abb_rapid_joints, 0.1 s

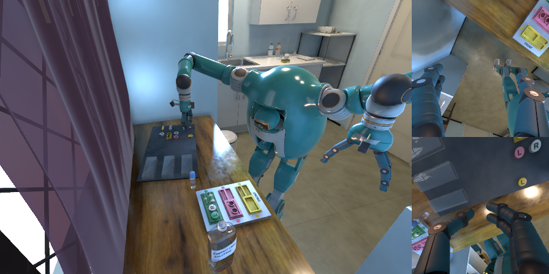R joints 87 101 -65 128 -80 81 14, 375 -332 183, 0 0 -100, -81 -58 0, 21, tips 0 -19 145, 12 18 147, -12 18 147. L joints 56 124 -24 120 -57 87 -61, 341 398 303, 0 0 -100, 0 -100 0, 126, tips 0 75 145, 12 -74 147, -12 -74 147. Torso joints 430. Base. Camera 935 433 689, -57 -63 -53, -73 68 -2
T_ROB_R: MoveAbsJ [87.0,101.1,-64.9,128.5,-79.6,81.2,13.9], vmax, fine, tool0;
T_ROB_R: g_MoveTo 20.7;
T_ROB_R: Set_thumb [0.0,-19.4,145.2];
T_ROB_R: Set_index [11.5,18.4,146.5];
T_ROB_R: Set_middle [-11.5,18.4,146.7];
T_ROB_L: MoveAbsJ [55.6,123.7,-24.1,120.3,-57.5,86.7,-61.4], vmax, fine, tool0;
T_ROB_L: g_MoveTo 126.1;
T_ROB_L: Set_thumb [0.0,75.1,145.4];
T_ROB_L: Set_index [11.5,-74.1,146.5];
T_ROB_L: Set_middle [-11.5,-74.1,146.5];
Set_torso [429.7];
Set_base [0.0,0.0,0.0];

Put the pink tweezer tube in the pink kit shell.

T_ROB_R: MoveAbsJ [82.1,114.0,-66.6,131.7,-77.6,74.6,17.2], vmax, fine, tool0;
T_ROB_R: g_MoveTo 20.8;
T_ROB_R: Set_thumb [0.0,-19.7,145.3];
T_ROB_R: Set_index [11.5,18.1,146.7];
T_ROB_R: Set_middle [-11.5,18.8,146.9];
T_ROB_L: MoveAbsJ [55.6,123.7,-24.1,120.3,-57.6,86.8,-61.3], vmax, fine, tool0;
